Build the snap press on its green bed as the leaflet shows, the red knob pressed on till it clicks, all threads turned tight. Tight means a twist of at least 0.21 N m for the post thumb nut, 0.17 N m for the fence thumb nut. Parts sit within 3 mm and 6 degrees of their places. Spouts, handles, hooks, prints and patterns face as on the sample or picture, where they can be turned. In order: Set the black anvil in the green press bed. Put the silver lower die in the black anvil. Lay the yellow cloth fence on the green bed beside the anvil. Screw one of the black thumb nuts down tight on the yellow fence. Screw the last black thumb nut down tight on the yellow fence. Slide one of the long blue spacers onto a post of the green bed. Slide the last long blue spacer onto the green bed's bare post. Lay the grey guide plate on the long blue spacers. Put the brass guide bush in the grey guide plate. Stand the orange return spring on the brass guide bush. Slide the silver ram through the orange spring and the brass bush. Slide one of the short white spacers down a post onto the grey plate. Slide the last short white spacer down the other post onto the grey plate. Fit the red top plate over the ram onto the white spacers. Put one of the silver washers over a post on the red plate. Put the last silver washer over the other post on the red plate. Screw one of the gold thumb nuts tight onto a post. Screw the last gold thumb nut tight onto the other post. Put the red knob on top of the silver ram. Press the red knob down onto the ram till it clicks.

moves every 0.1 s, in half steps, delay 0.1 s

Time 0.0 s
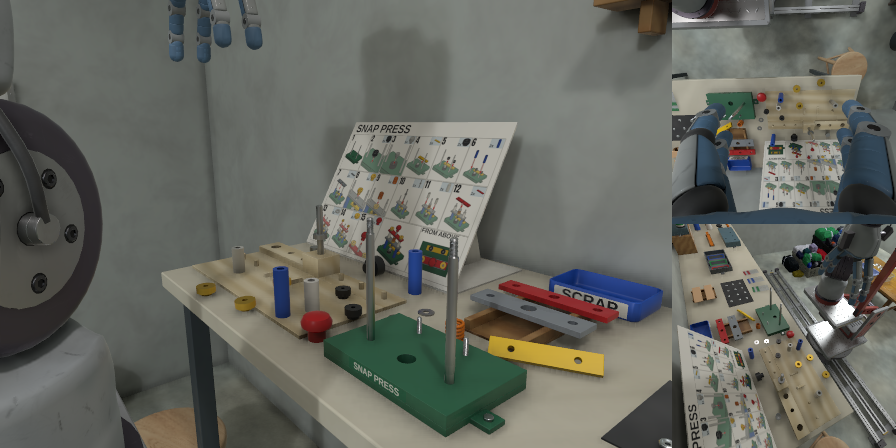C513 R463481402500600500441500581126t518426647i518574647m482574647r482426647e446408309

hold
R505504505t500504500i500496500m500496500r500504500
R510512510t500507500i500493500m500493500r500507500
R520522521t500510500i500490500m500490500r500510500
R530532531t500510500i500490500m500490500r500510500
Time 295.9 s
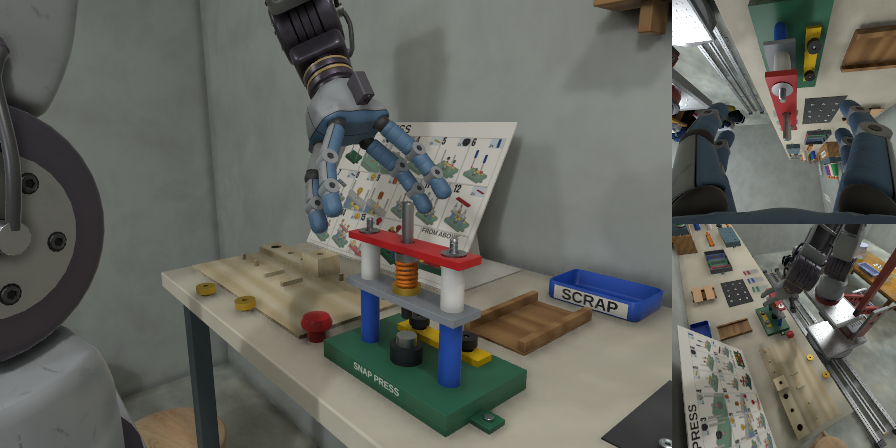C513 R511525376532581450585500553122t519431647i518570647m482570647r482430647e461414341

R491454508t500509499i500490499m500490499r500510499
R481452516502494502500t500507500i500490500m500490500r500510500
R470462526505490503500t500505500i500490500m500490500r500510500
R456480537505482503500t500505500i500489500m500489500r500511500
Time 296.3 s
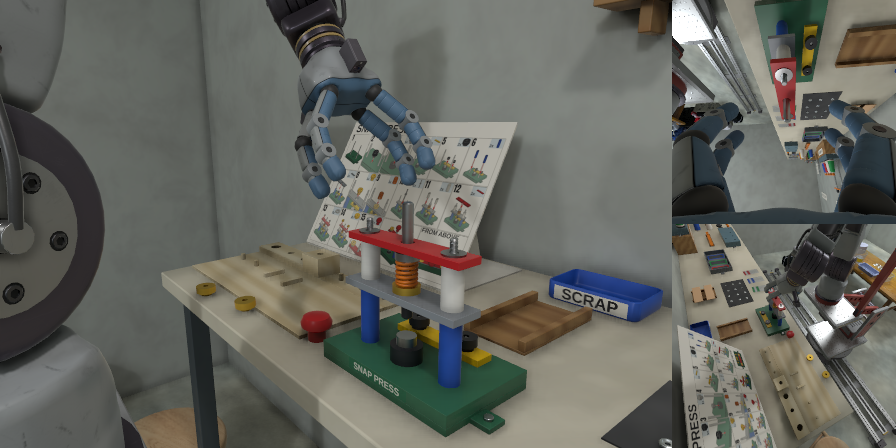C513 R509516379533582452583499556099t519442647i518557646m482557647r482443647e458412337

R451500542505476505500t500506500i500489500m500489500r500512500
R444518547508466509500t500507500i500489500m500489500r500511500
R444530547511458512500t500508500i500488500m500489500r500511500
R444534545513454514500t500508500i500488500m500488500r500511500
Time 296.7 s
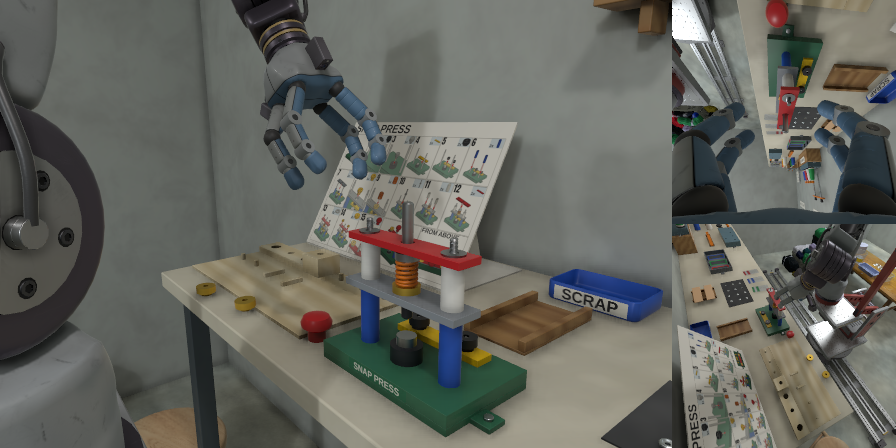C513 R499517388537585463571500571078t519450647i518544646m482544647r482456647e454411335

R446536545513452514500t500508500i500488500m500488500r500512500
R448536545511452516500t500508500i500488500m500488500r500512500
R448536545507450517500t500509500i500488500m500488500r500512500
R449536544508450519500t500510500i500495500m500495500r500505500
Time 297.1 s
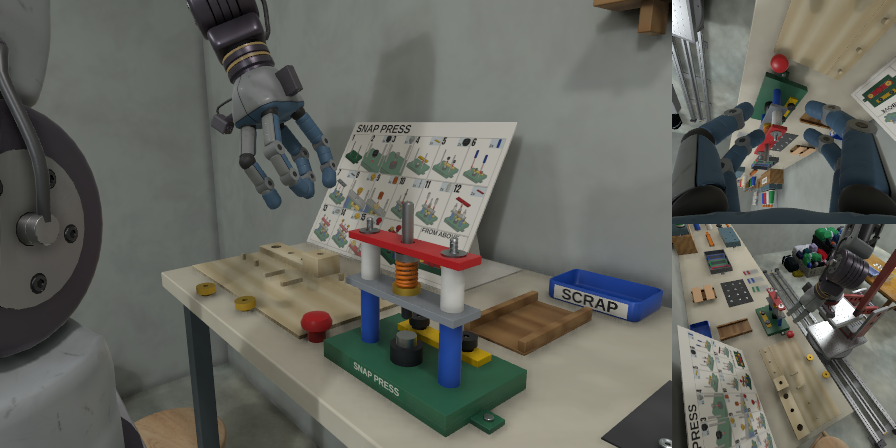C513 R488524397537591482544500590053t519460647i518530647m482530647r482470647e451411333

R449536544506450519500t500510500i500496500m500495500r500505500
R449536544504452520500t500511500i500498500
R450536546503452518500t500502499i500496499m500496499r500504499
R450536546502452520500t500504499i500490498m500491498r500509498
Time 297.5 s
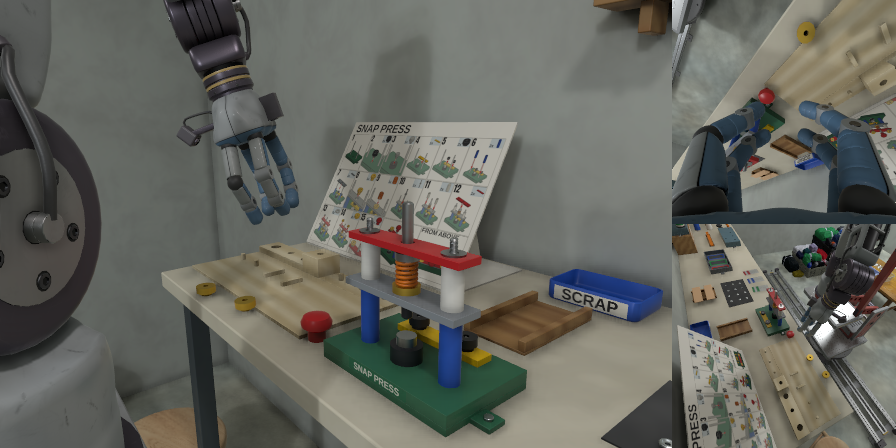C513 R477532407529596497511500599035t519473647i518524646m482524647r482476647e450411336

R450536546500450520500t500502500i500499500m500501500r500500501
R450536546498450519500t500502500i500499500m500499500r500501500
R448538547498450519500t500506499i500496499m500495499r500505499
R448538547496450519500t500502501i500503501m500502501r500497500
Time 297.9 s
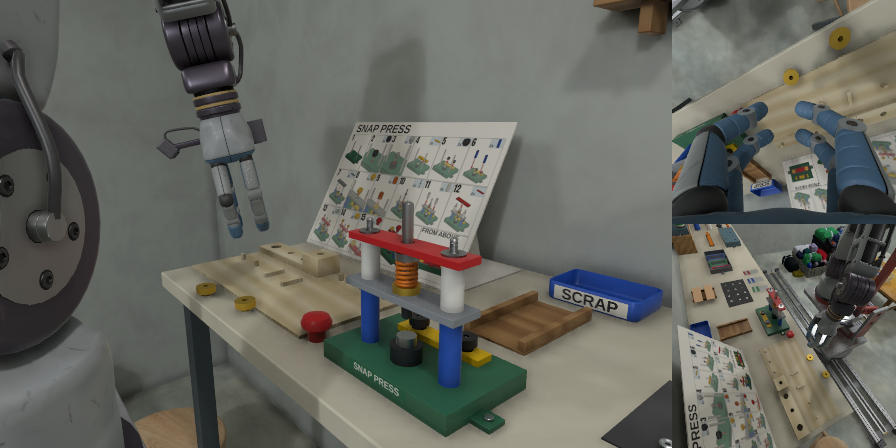C513 R466539416517599504476500597029t519475646i518520646m482521646r482479646e450413343

R446538549493452518500t500501501
R445542551493456516500m500505501r500495501
R443546552492462514500
R448548549494470509500
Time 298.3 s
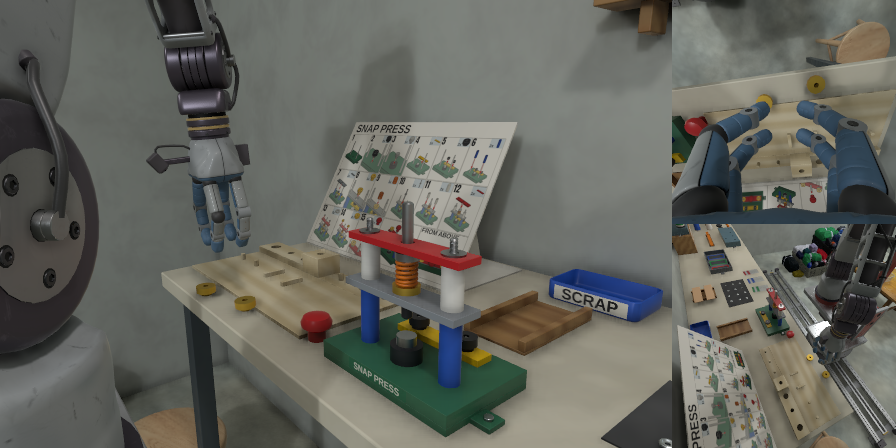C513 R455547426504600502447500585030t519477647i518523647m482523647r482477647e449418355

R453548544497480507500
R464544533499490504500
R476538523500496502500
R486530511
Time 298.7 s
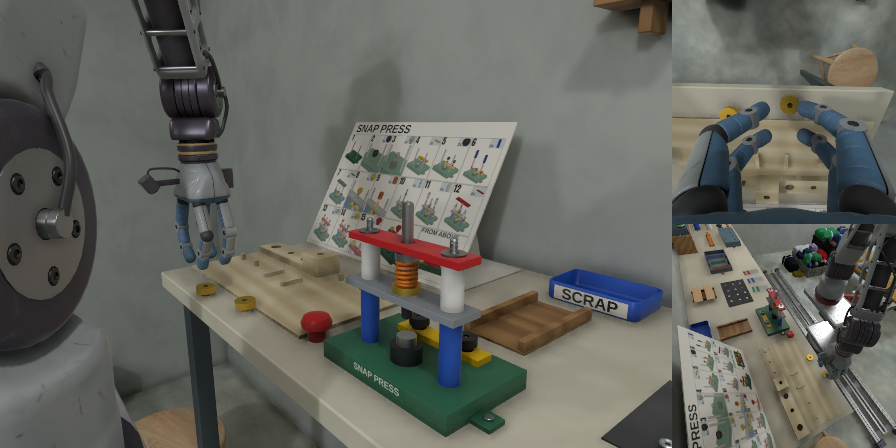C513 R446557434500600500437500578030t519477647i518523647m482523647r482477647e447425367

R495520505
R498510500500500500500
hold
hold
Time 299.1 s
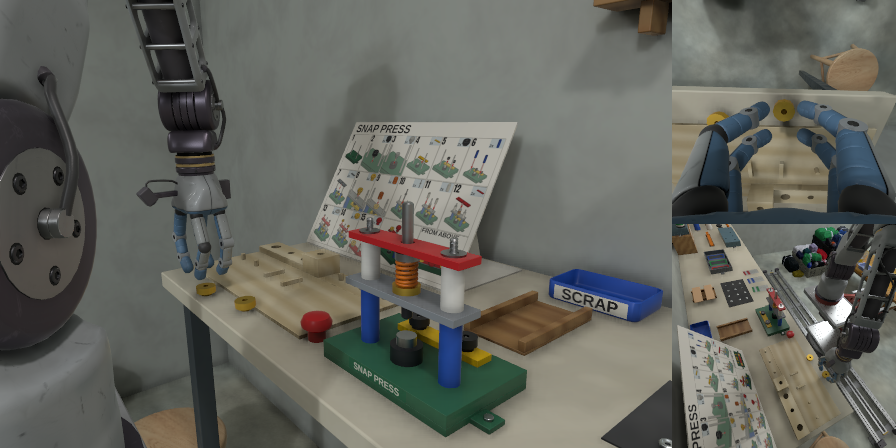C513 R445560435500600500437500577030t519477647i518523647m482523647r482477647e446428371

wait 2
R500512500t500502499i500498499m500498499r500502499
R500524500t500506498i500492498m500492498r500507498
R500536500t500501500i500498500m500499500r500501500
R500538498t500503499i500495499m500495499r500505499
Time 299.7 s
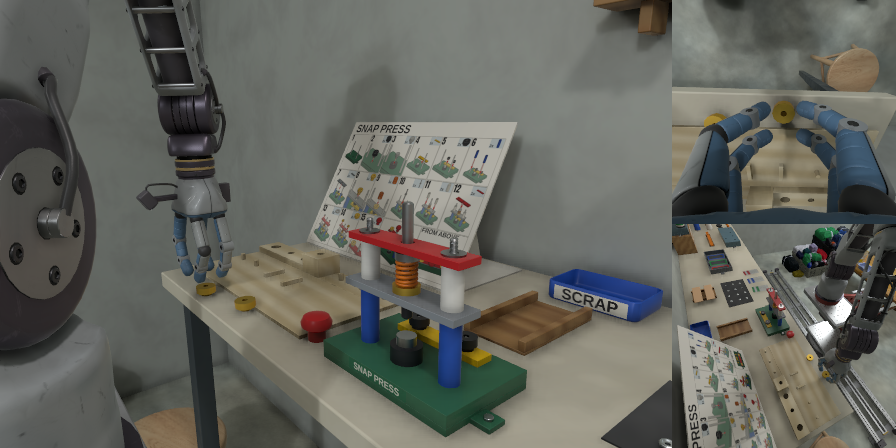C513 R445563435500600500437500577026t519479646i518521646m482521646r482479646e446429372

R500532498t500498501i500503501m500502501r500498501
R500520498
R500510500
hold
